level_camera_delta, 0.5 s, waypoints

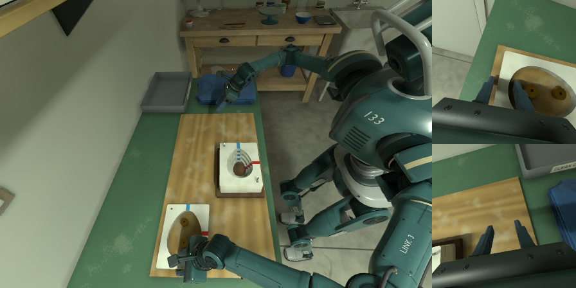R -12 615 760, -57 82 0, 1 1 100, 44. L -135 712 118, -57 82 1, 2 0 100, 41. Base. Camera 749, -3 76 65, 100 4 0

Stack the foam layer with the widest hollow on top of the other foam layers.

R500500500 L500508500500500500500 B500500500
